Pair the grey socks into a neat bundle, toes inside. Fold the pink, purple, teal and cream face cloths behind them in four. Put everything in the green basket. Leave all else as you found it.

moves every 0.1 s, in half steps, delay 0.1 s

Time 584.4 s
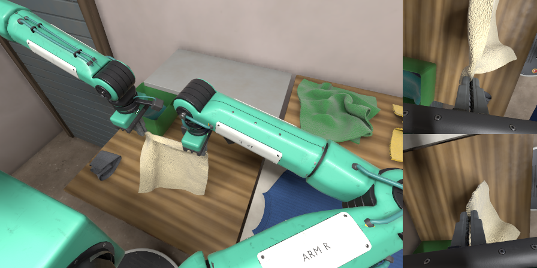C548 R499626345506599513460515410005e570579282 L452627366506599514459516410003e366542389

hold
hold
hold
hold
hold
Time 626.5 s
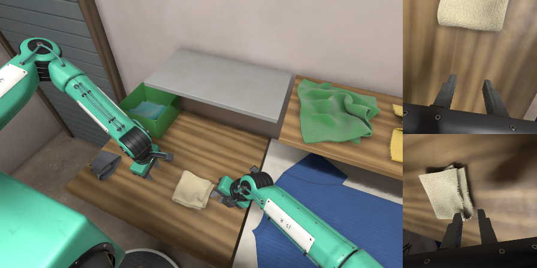C548 R509680335452585523576553462025e575603243 L455676356505599513462514409047e380581398

L575508442505498496500e596520470
L570508446506498495500e590520466
L562512452507500497503
L551514462
L542518468503500497500
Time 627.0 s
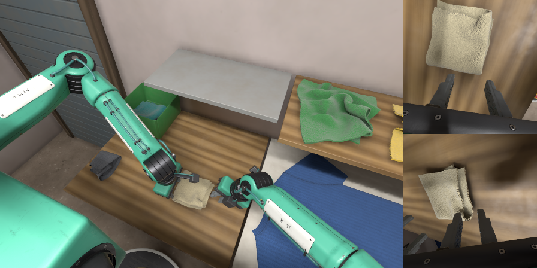C548 R509681335452585523576553462025e575603243 L475679342507598519463520409050e407587389

L533528472
R497498499 L527534477502500499500
L516532486502500499500
L506530495
L500526500
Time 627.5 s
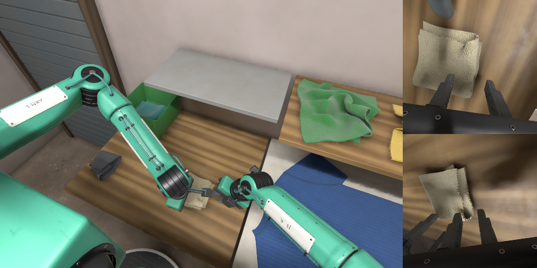C548 R509681335452585523576553462025e575603243 L483687336508597521464522409050e417594383

L499524503e503512497
L500520504e503508497
L500514504
L499508503
L498504501
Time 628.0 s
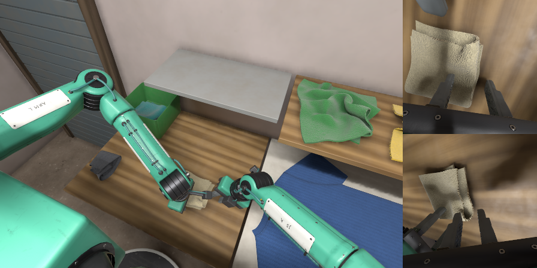C548 R509681335452585523576553462025e575602244 L483693337508597521464522410050e418597382

L498502501
hold
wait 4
L496498500
L494498501
L496498500
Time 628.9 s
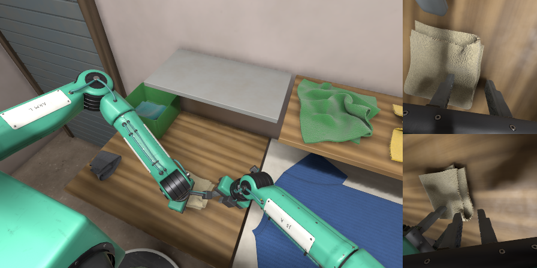C548 R509681335452585523576553462025e575602244 L483694337508597521464522410050e418598382

hold
hold
L497500499
L498504501
L501510502500498500500
L501512502
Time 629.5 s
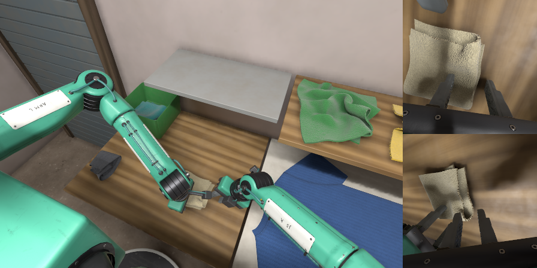C548 R509681335452585523576553462025e575602244 L483695338508597521464522409050e418598382

L500510500
L498506501501500497500
hold
hold
hold
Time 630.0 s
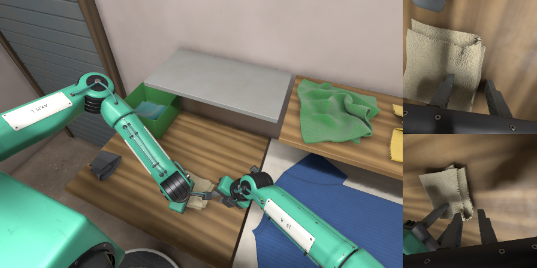C548 R509681335452585523576553462025e575602244 L484697338509597521465523409050e418600382

hold
L500502500
hold
L497502499
L497502499
L498504501
hold
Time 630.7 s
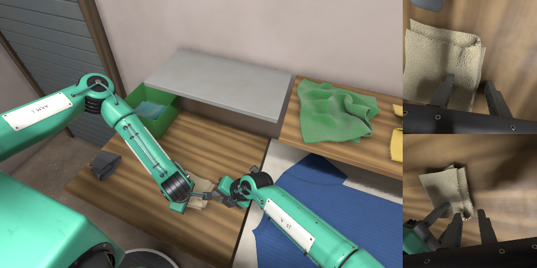C548 R509681335452585523576553462025e575602244 L484698338509597521465523409050e418601382

hold
L497500499
hold
L497502499
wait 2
L498500501
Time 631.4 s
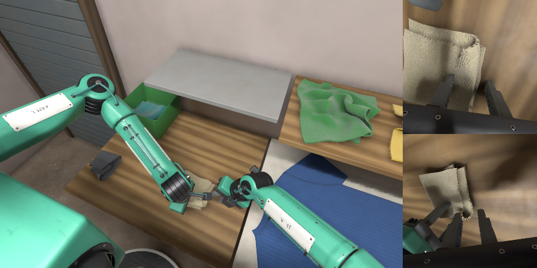C548 R509681335452585523576553462025e575602244 L484698338509597521465523409050e418601382

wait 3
L497500499500500500494
L497502499
hold
L497502499
L497502499500500500494
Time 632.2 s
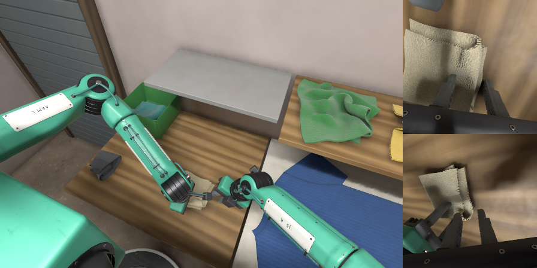C548 R509681335452585523576553462025e575602244 L484699339509597522465523409044e418601382

hold
hold
hold
L497502497498500501492
hold
hold
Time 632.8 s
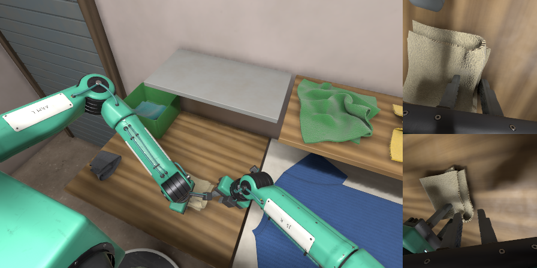C548 R509681335452585523576553462025e575602244 L484699339509597522465523409032e418601382

hold
L497504497498500501493
hold
L497504499
L497502499
L497502499500500500492
hold
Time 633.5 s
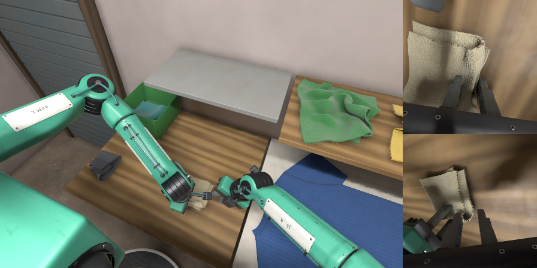C548 R509681335452585523576553462025e575602244 L484698339508597522465523409021e418601382

hold
L497504499
L497504499498500501492
hold
L497504497
L497502497
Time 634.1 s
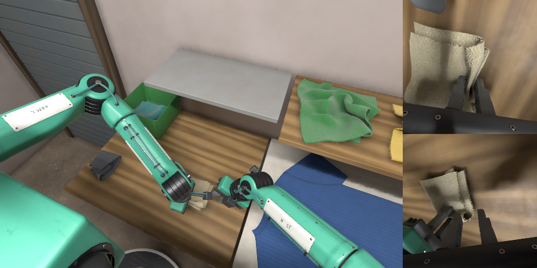C548 R509681335452585523576553462025e575602244 L484698339508597521465523409016e418601382

L497502497500500500493
hold
L496504500500500500494
hold
hold
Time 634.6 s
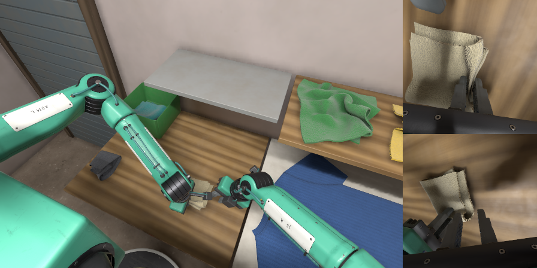C548 R509681335452585523576553462025e575602244 L484698339508597522465523409011e418601381

L497504499
L497504497498500501495
hold
L496504500
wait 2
L497496499500500500500
L496492502502500499500
L497484503504500498500
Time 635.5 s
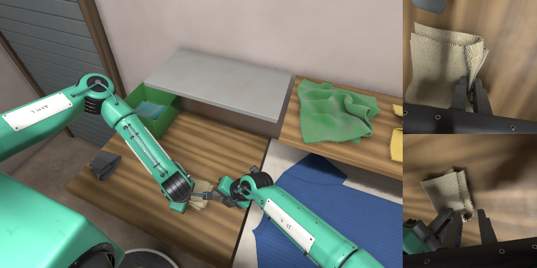C548 R509681335452585523576553462025e575602244 L484697338508597522465523409010e418601382

L498472505504500498500
L499462507505500498500
L498458510507502497496
L500456515507502497500
L502458519507502497500
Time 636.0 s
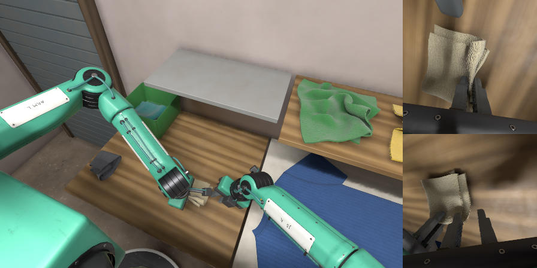C548 R509681335452585523576553462025e575602244 L484689340510596526465528411009e417595383

L501464522507502497500
L501470522507502497500e495470504
L500478515
L501486506504500500500
L499494503
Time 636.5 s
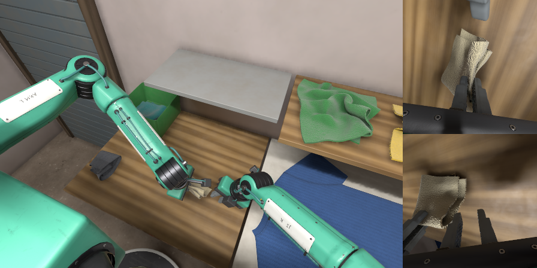C548 R509681335452585523576553462025e575602244 L485681346513594530464533413009e415588384

hold
L498498501
hold
hold
L496492502
R499496498499502498503 L495484504
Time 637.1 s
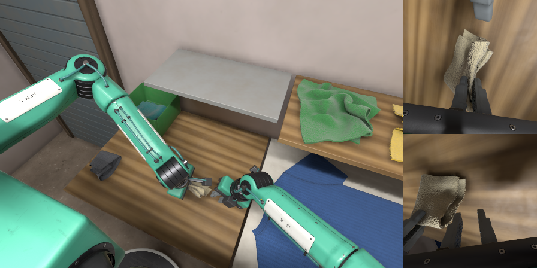C548 R509681335452585523576553462025e575602244 L485680346513594531464534413009e416587384

R500494496 L492472512501502497500
R502492495500504496503 L489462518
R504490494500504496500 L485454524500502500500
R503488492498504496503 L480450529500504500500
R505486491498506495500 L475450533
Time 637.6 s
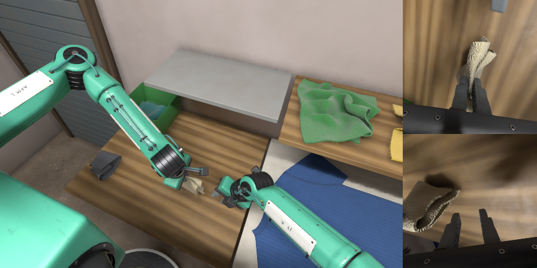C548 R511679334455586524576551459034e575601242 L483671351514594531463534413009e410582387

R505486491498506495503 L471450533502502499500e455462518
R505486491498506495500 L467452535502502499500e456458514
R505484491498506495504 L466456535e451462513
R507482490495508494500 L457458537e443470515
R508482490494512492505 L449458543502502499500
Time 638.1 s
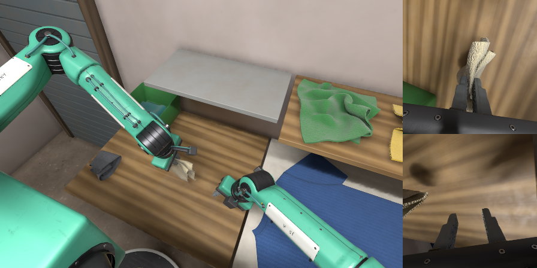C548 R513676332461589524576546454040e575600239 L475658361515594531462535414009e397571392

R508482488494514492500 L439462545
R507480486494512492504 L431462547503500501500
R507478486494512492500 L426462549504500500500
R509478487494512492504 L422464551e400474506
R508476488493512494500 L421466553502500499500e399478500
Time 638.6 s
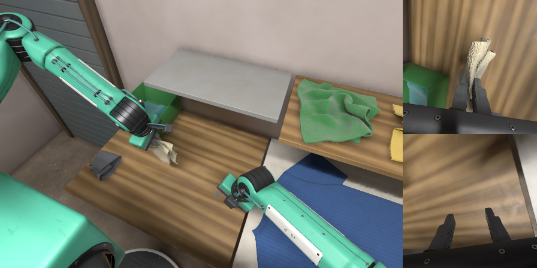C548 R516671328471593523573537442054e575597236 L457648374516593533461536415009e374564396

R508476488494512492504 L423466553e395482495
R507478486494512492500 L424468556502500499500e398490489
R505478487494512492505 L428470555e403494485
R504478489492514493500 L436468558504500498500e410496481
R502478490492514493505 L441470560e418498480
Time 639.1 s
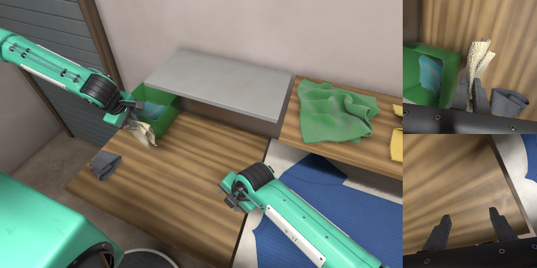C548 R518665325481596520568528432062e575595235 L437639390516593533462537415009e345559394

R502478490492514493500 L445468567504500500500
R502480490492514493506 L447468577506500499500
R500480491490514493500 L452468583
R500478491490514493505 L458470587504500498500
R501480493493514494500 L471476586505500498500e473504488
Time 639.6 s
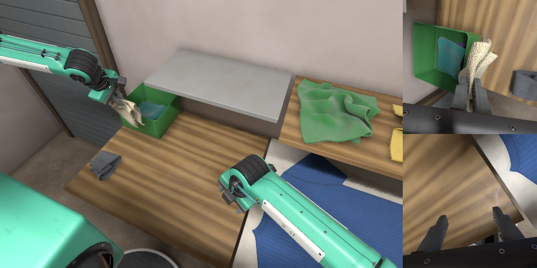C548 R519659323490599514559517421079e575593237 L423631411517592536462540416009e324560388

R501482493493514494504 L486480581e489502496
R500486491491512495500 L503486573505500498500e511502506
R499488494494510496500 L515496568e525502513
R500488496497508497500 L522498569505500498500e536504517
R499490494497506497504 L526500572505498498500e540510519
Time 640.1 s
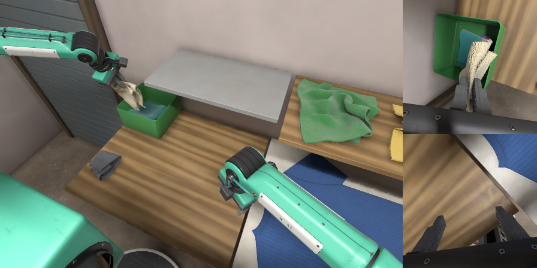C548 R520655321496600508550510414082e576592240 L422628432518591538462543418009e322561387

R498490495495506498500 L528500571505498498500e544508520
R498492495495506498503 L528502571505500498500e546508519
R498492496497508497500 L525504565e543512518
R498492496497506497500 L525502559505500498500e542512516
R497494497497504499500 L523504551505500498500e539510513
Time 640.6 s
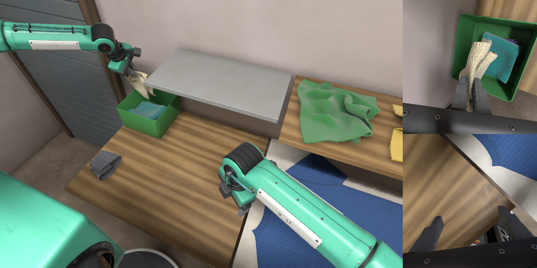C548 R520653320498600504545505411089e576592242 L430629452519589541463545419009e333563392

R498496496497504499500 L520508544505500498500
L516514539
L517520536504500498500
R497496499500502500500 L515524533504500498500
L513528529504500498500
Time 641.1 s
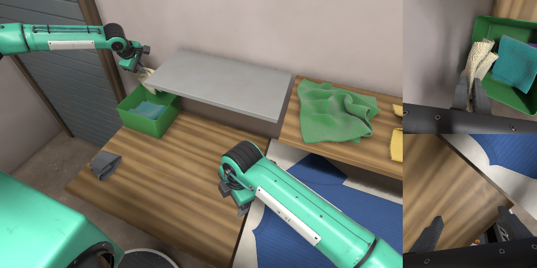C548 R520653320499600503543503410089e576592244 L435634464520588544464548420009e342567395

L509526525
R499498498497500499500 L507524516504500498500
L504516509
L500510504
R497498499 L498502501
